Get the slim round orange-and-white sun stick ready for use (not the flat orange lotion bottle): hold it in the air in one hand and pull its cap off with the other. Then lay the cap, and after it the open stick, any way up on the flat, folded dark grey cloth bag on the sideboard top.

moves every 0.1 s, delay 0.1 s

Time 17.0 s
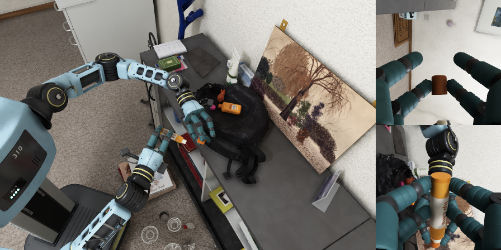C554 R480671364536500593523403491013t520488631i519517628m481515629r481485629e404698269 L514680370543530415524405479033t519524631i519475631m481487630r481516631e420670447

R499499499512500531500e502497499 L499506571522489501500
R499499499516499540500 L497506572522489501500
R499499499519499549500 L497506572523489501500
R499499499522500556500 L496506572523490500500
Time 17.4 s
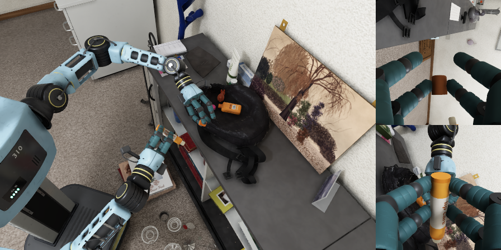C554 R480671364535500594553418480013t520488631i519517628m481515629r481485629e404698269 L515683392552548429528412461033t519524631i519475631m481487630r481516631e412652452

R499499499524500561500 L496507572523490500500
R498499500525500563500e501498499 L496507573523489500500
R498499500525500564500 L496508573523489501500
R498500499525500564500 L497508573523489501500
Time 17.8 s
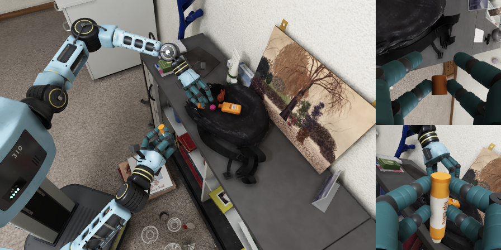C554 R480671364535500593590473466013t520488631i519517628m481515629r481485629e404697268 L515686415558563449534424444033t519524631i519475631m481487630r481516631e406639452

R499500499525500564500 L497509573523489501500
R499499499525500564500 L497510573523489501500
R499499499525499564500 L497511572523489500500
R499499499525500563500 L497511572523489500500
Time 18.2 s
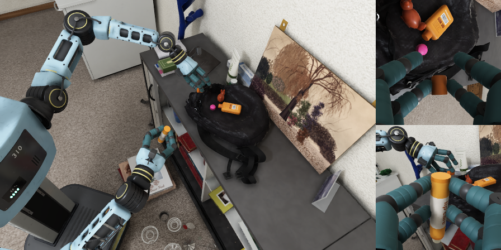C554 R480671364536500593583545468013t520488631i519517628m481515629r481485629e404697268 L514690439562573473542439432033t519524631i519475631m481487630r481516631e404633451

R499499499525500563500e501499499 L498512572523489500500
R498499500525500563500 L498513572523489501500
R498499499523500559500 L498515571523489501500
R499499499521500554500 L498516571522489500500
